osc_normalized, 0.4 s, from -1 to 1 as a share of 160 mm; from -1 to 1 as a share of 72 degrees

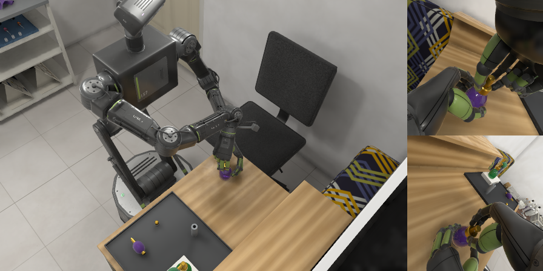R 464 64 92, 6 -1 -100, 43 -90 4, 22, tips 15 28 124, 24 65 125, 6 65 125, -10 43 56, -22 42 51. L 466 66 44, 22 -85 -48, -97 -26 1, 48, tips 15 -14 124, 21 -75 125, 4 -78 126, -12 -77 122, -28 -74 109. Base. Camera 945 -609 1332, -42 45 -79, 72 70 2

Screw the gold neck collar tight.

[-0.003, 0.000, 0.003, -0.003, -0.002, -0.046, 0.85, 0.004, 0.012, -0.001, -0.002, -0.006, 0.000, 0.000, 0.000, 0.000, 0.000, 0.000, 0.000, 0.000, 0.000, 0.000, 0.000, 0.000, 0.000, 0.000, 0.000, 0.000, 0.31, 0.000, 0.000, 0.000, 0.000, 0.000, 0.000, 0.000, 0.000, 0.000, 0.000, 0.000, 0.000, 0.000, 0.000, 0.000, 0.000, 0.000, 0.000]
